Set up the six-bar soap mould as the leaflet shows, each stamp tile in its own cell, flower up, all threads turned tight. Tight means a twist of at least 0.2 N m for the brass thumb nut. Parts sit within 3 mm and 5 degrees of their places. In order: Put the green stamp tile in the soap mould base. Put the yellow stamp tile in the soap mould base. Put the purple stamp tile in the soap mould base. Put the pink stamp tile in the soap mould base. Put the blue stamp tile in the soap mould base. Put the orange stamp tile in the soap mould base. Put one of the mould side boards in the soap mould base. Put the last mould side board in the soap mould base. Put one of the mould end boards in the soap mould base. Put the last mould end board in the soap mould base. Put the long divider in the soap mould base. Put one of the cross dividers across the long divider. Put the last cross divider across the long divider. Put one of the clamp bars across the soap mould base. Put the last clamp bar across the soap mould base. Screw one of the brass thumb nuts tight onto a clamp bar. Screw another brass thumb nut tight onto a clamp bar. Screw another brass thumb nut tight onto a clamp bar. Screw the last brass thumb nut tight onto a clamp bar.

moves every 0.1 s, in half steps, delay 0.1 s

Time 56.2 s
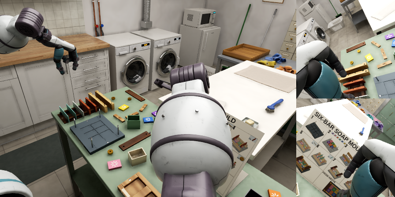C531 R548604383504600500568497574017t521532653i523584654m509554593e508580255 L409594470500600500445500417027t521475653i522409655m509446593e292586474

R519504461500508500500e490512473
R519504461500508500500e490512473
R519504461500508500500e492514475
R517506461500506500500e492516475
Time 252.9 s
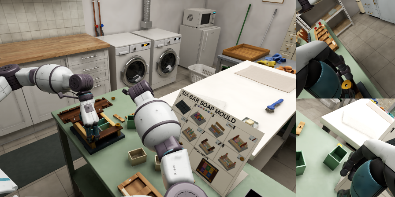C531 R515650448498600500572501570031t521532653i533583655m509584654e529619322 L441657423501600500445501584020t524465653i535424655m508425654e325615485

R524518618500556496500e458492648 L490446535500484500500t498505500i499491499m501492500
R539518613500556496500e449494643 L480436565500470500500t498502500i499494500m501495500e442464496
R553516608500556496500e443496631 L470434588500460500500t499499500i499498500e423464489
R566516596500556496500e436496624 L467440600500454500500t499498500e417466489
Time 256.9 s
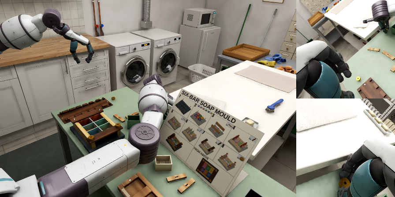C531 R544675492500600500598500481020t521537654i534577655m509578655e503626383 L412599515500600500412500453031t521468653i534417655m509417654e289590475

Rt500506498i499497499m500499499 L502502502
Rt501511497i499495498m500498498
Rt501515496i499493498m500496497
Rt502515496
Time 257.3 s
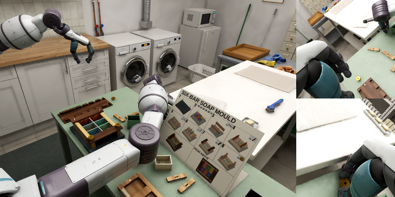C531 R544675492500600501598501481018t521538654i534576655m509577654e503626383 L413599516500600500412500452031t521468653i534417655m509417654e289590475

R500498500
R500482500e500482500
R496458498500498500500i498493498m499495498
R482434495500488500500
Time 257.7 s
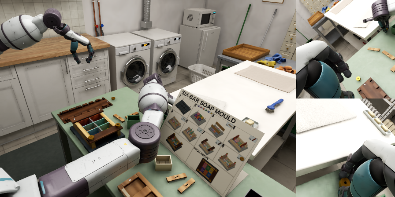C531 R544673492500600500598500481017t521539653i534576655m509577654e503625383 L413599516500600500412500453031t521468653i534417655m509417654e289590475

R465422490500476500500
R439422484500460500500
R419428479500444500500e544468433
R405436474498434502500e543472429
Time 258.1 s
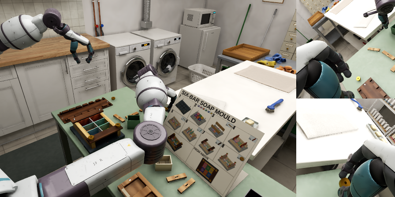C531 R531655490501600501599499511017t521539653i534576655m508577654e511617372 L413599516500600500412500453031t521468653i534417655m509417654e289590475

R398438471498430502500e539482430
R394440471500428502500e532484440
R394442473500428504500e525484448
R394440473500428504500
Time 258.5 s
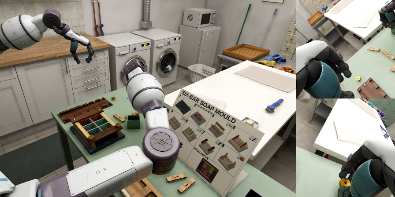C531 R511643484501600500584499555017t521539653i534576655m508577654e516614362 L413599516500600500412500453031t521468653i534417655m509417654e289590475

R394446471498426504500
R394456473498426504500
R394466473500428504500e509500479
R396480473500428504500e507508486
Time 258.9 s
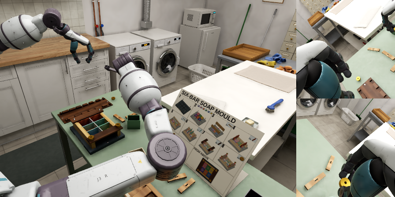C531 R488632478501600500542499591017t521539653i534576655m508577654e520612355 L413599516500600500412500453031t521468653i534417655m509417654e289590475

R396488473500426504500t501512497i499492498e504516494
R394504473498426504500e499526508
R393516475498428504500e497530514
R393530475498428504500e492538524
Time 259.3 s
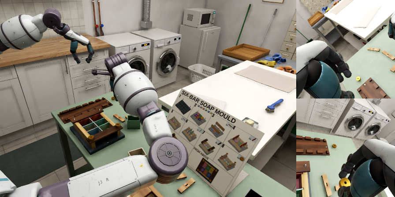C531 R462631472501600500482500598017t521539653i534576655m508577654e520616354 L413599515500600500412500453031t521468653i534417655m509417654e289590475

R394538473498428504500e490542527
R394542473500426504500e483548539
R393544475498426504500e477548549
R393546475498428502500e470546556
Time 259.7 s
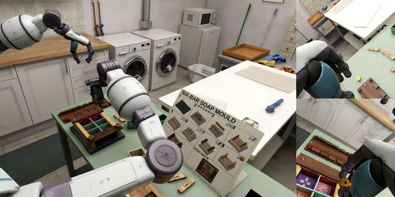C531 R442639467501600501439500579017t521539653i534576655m508577654e518623359 L413599515500600500412500452031t521468653i534417655m509417654e289590475

R393546475498428502500e464544562
R399544475498432502500e460542564
R409538478498440502500e458536561
R431530484498454502500e465528548
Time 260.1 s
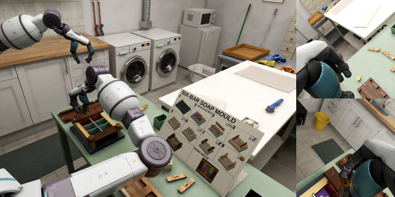C531 R417649461500600501406500533017t521539653i534576655m508577654e509633375 L413599516500600500412500452031t521468653i534417655m509417654e289590475

R455520489498468502500
R478510495498484502500
hold
hold
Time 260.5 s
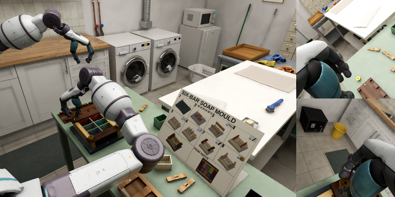C531 R411652459500600500402499519017t521539653i534576655m508577654e505636379 L413599516500600500412500453031t521468653i534417655m509417654e289590475

hold
R500512500
R500522502
R500522502
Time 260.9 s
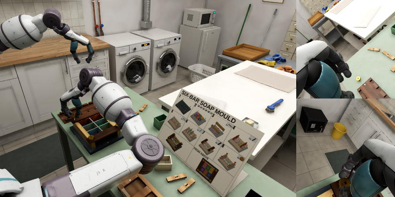C531 R411654459499600500402499519017t521539653i534576655m508577654e505636379 L413599516500600500412500452031t521468653i534417655m509417654e289590475

R500516500
R500510500
hold
hold
hold
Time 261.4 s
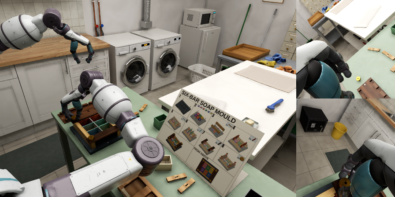C531 R411656459499600500402499519017t521539653i534576655m508577654e506639379 L413599516500600500412500452031t521468653i534417655m509417654e289590475

R496502500t501510498i499494498m500497499
R494502502t500503500i500498500m500499500
R490502501t500500499i500501500m500501500
R488502501t500500499
R482502501i500502500m500502500
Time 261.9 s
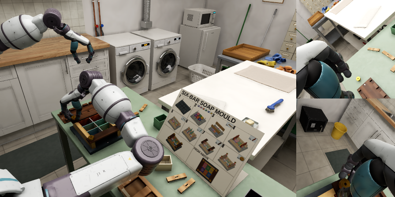C531 R410656459499600500402499519021t520534654i534575655m508577654e505639379 L413599515500600500412500453031t521468653i534417655m509417654e289590475

R478502499t501503499i500502500m500502500
R477502488t501504499i500504500m500504500
R473502480t502506499i500507500m500506500 L498500500
R467502486t503509499m500504501
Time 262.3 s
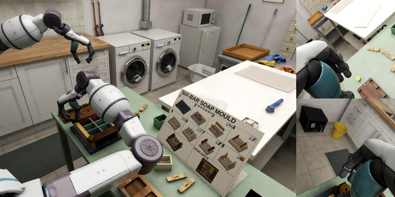C531 R407656458500600500402500520034t519525654i534579655m508580654e504639381 L413599516500600500412500453031t521468653i534417655m509417654e289590475

R464502500t502512498e489494515
R471502518t500513498
R484500533t497511498
R503502542t494507499
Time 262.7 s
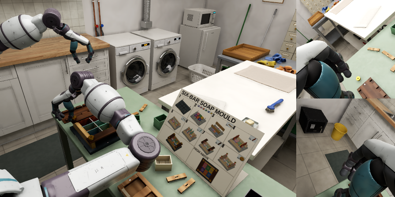C531 R400656460500600500402500520026t527537652i534584655m509583655e501638385 L412599515500600500412500452031t521468653i534417655m509417654e289590475

R517502541t493502500
R529502524t493496501
R532502506t495493501
R529500492t498491501
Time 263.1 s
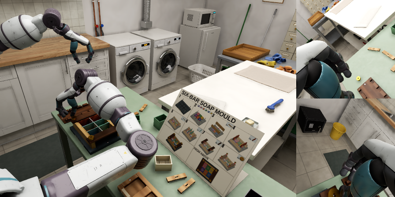C531 R404656465499600500402499519020t519543651i534584655m509583655e500638386 L412599516500600500412500452031t521468653i534417655m509417654e289590475

R521500483t500489502
R510500475t503490502
R498500468t506492502e515498481
R488500465t509497501e511496487
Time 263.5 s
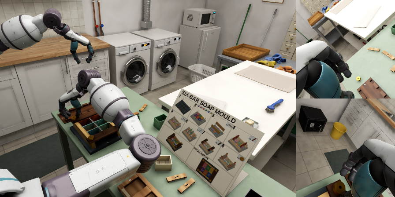C531 R408657461499600500402499519036t513527653i534584655m509583655e504639381 L413599516500600500412500453031t521468653i534417655m509417654e289590475

R478500467t511502501e507498492
R469500480t510508500
R466500500t507511499
R473500518t502511498
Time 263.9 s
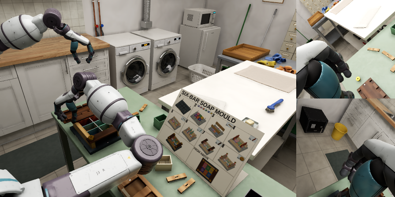C531 R402657457500600500402500519036t527527654i534584655m509583655e503638382 L413599515500600500412500453031t521468653i534417655m509417654e289590475

R484500531t499509498
R503502540t495506499
R518502539t493501500
R528502526t491496501
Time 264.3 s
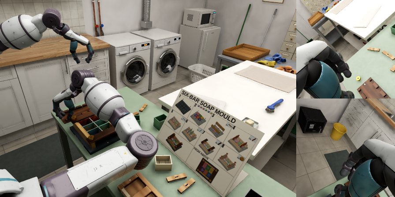C531 R401656463499600500402499520022t530541651i534584655m509583655e500638386 L412599515500600500412500452031t521468653i534417655m509417654e289590475

R534504508t491492502
R532504494t493488502
R525504484t496485503e517498479
R512502475t500485503
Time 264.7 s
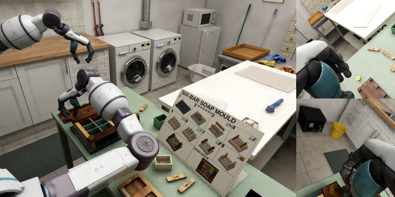C531 R407657464499600500402499519026t515536652i534584655m509583655e502638383 L413599516500600500412500453031t521468653i534417655m509417654e289590475

R498500466t504489502
R488500465t507495501
R480500469t509501501
R471500482t509506500
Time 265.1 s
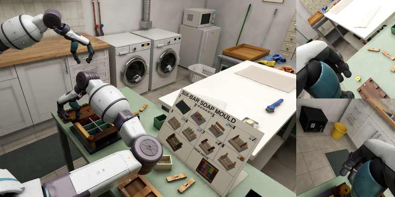C531 R406657457500600500402500519042t518521654i534584655m509583655e504639380 L413599515500600500412500453031t521468653i534417655m509417654e289590475

R466500500t507510499
R473500518t503512499
R484500531t499513498
R501500540t496510498
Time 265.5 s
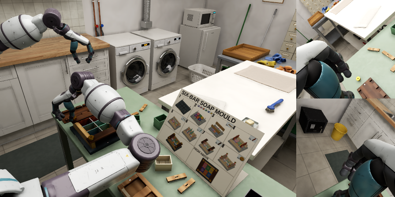C531 R401657459500600500402500520035t530528654i534584655m509583655e502639383 L413599515500600500412500452031t521468653i534417655m509417654e289589475

R517500541t493508499e491494511
R528502530t490500500e502492500
R533504510t489493501
R532504494t490489502
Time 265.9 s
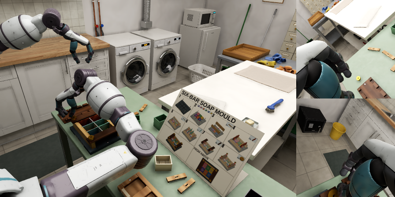C531 R403656465499600500402499520018t525545650i534584655m509583655e500637386 L412599516500600500412500452031t521468653i534417655m509417654e289590475

R525502484t493485503
R512502473t498485503
R498502466t503488503
R488502465t507493502
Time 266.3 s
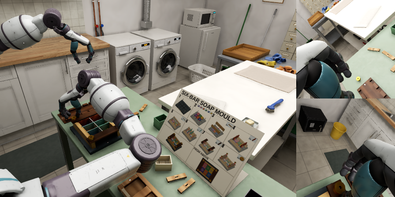C531 R408657462499600500402499519033t511530652i534584655m509583655e503638382 L413599516500600500412500453031t521468653i534417655m509417654e289590475

R480500469t510499501
R471500482t511505500
R466500498t508510500
R471500518t505512499
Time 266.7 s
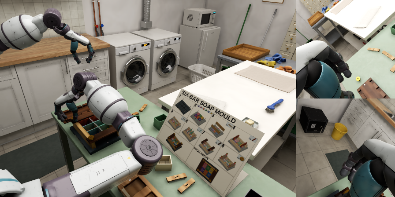C531 R403657457500600500402500520042t524521655i534584655m509583655e503639382 L413599515500600500412500453031t521468653i534417655m509417654e289590475

R484500533t500514498e480490525
R501500540t496512498
R515500541t490510498
R528500530t486502500
